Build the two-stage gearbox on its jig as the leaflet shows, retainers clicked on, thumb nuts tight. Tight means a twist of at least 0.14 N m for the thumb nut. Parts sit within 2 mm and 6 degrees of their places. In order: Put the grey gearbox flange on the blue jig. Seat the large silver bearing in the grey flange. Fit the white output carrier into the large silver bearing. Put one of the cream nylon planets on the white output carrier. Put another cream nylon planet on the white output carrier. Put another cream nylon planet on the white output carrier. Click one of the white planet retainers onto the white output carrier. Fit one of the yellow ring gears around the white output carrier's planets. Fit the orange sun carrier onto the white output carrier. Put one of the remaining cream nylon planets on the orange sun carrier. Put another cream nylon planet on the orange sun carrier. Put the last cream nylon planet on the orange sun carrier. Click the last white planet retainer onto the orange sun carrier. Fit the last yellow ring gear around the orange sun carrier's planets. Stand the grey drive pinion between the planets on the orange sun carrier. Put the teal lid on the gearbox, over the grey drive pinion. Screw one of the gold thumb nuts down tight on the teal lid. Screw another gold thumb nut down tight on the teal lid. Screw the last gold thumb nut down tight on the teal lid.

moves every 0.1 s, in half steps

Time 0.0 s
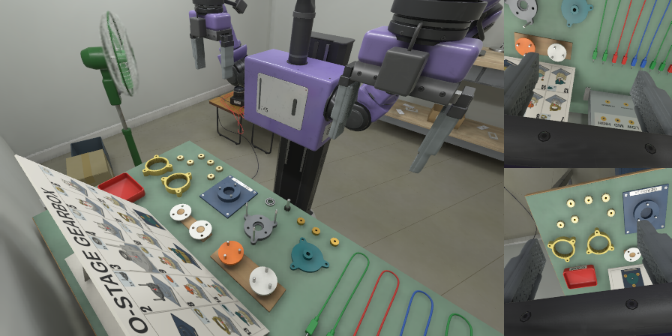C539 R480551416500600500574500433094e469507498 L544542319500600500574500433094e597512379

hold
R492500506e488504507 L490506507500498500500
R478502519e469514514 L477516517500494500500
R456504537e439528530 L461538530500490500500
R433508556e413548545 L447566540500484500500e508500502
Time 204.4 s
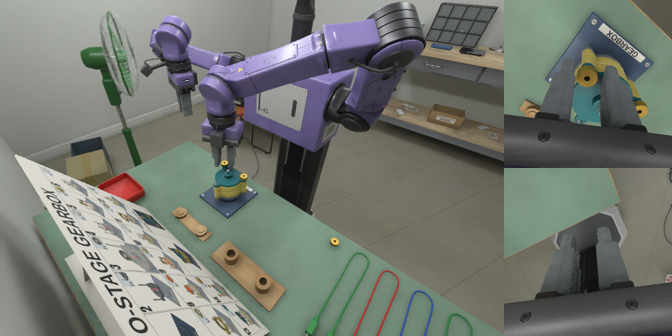C539 R454588431500600500448500585022e425557506 L488604384500600500596500473029e566520373

L500500500501532502480e503516480
L500500500501568502500
L500500500500604500500e505542450
L500500500500628500500
L500500500500640500500e501558443
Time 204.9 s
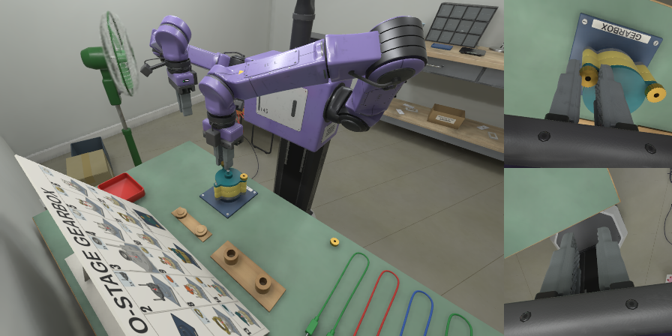C539 R454588431500600500448500585022e425557506 L488603384500600500574500433019e566525366

L500500500500646500500
L500500500500648500500e499562451
L500500500500650500500
L500502500502650499500e496562459
L500500500502650499500
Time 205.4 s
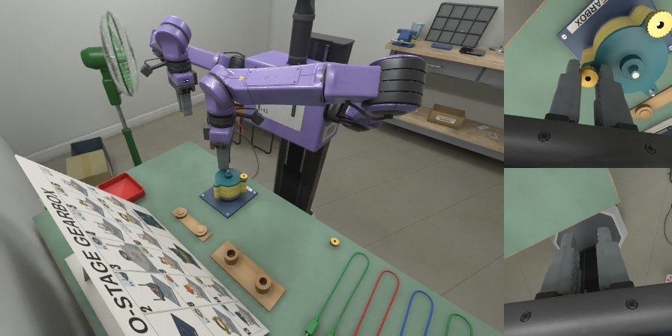C539 R454588431500600500448500585022e425557506 L488604384500600500483500401019e566537357

L500502500500650500500e495564464
L500502500500648500500
L502502499500648500500e491568471
L502502499500648500500
L500502500500650500500
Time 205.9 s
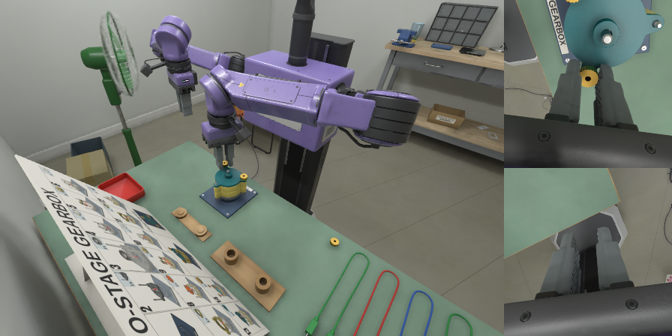C539 R454588431500600500448500585022e425557506 L488604384500600500411500454019e565549351

L500502500500650500500e491560482
L500502500500650500500
L500502500502650499500e486566487
L500502500502650499500
L500502500500650500500e485566492
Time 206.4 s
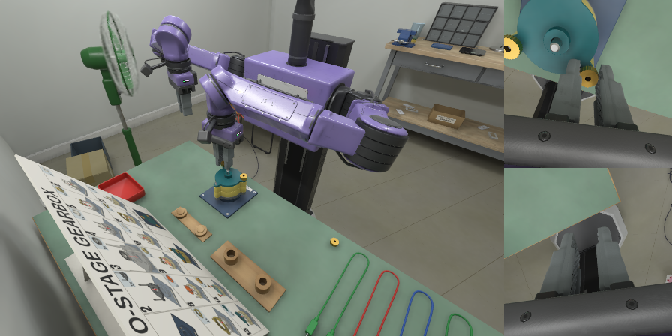C539 R454588431500600500448500585022e425557506 L488604384500600500414500552019e562561348

L500502500500648500500
L500502500500648500500e485568497
L500502500500650500500
L500502500502650499500
L500502500502650499500
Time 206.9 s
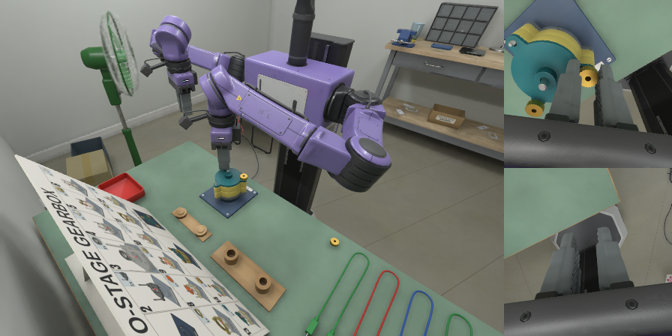C539 R454588431500600500448500585022e425557506 L488604384500600499510501600019e559573348

L500502500502648499500e492530502
L500502500502636499500
L500502500500618500500
L500502500500582500500
hold
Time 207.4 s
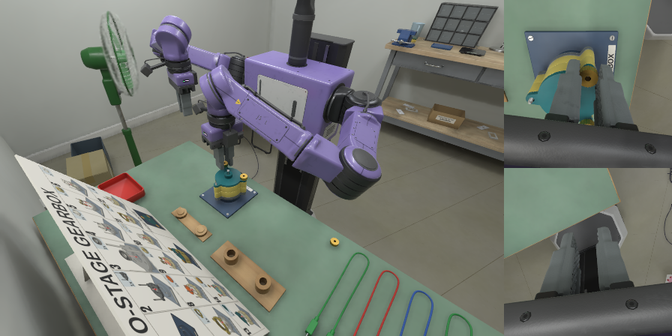C539 R454588431500600500448500585022e425557506 L488604384500600499583500556019e557579349

hold
hold
hold
hold
L500502500502468499514
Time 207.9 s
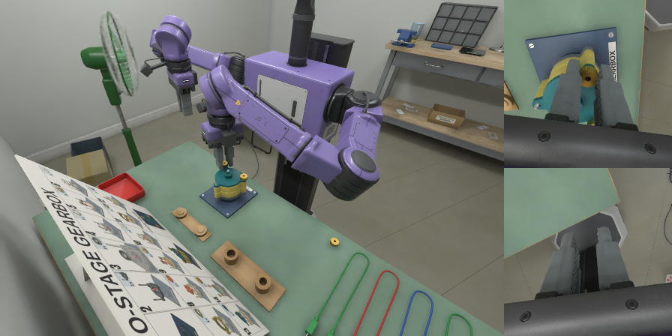C539 R454588431500600500448500585022e425557506 L488604384500600499587500550019e557579349

L500500500502432499510
L500500500500394500500e514462492
L500498500500372500500
L501498502499360503500
L500500500501354502500e517444498
